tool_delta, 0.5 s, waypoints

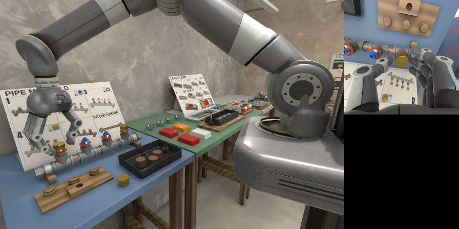R -365 237 521, 0 100 0, -59 0 -81, 45, tips 0 -35 176, 30 33 178, 0 33 178, -30 33 178. Base. Camera 1199, 0 27 96, 100 1 0

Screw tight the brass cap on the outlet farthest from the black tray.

R500500500500500384489t500505500i500496500m500494500r500495500 B500500500
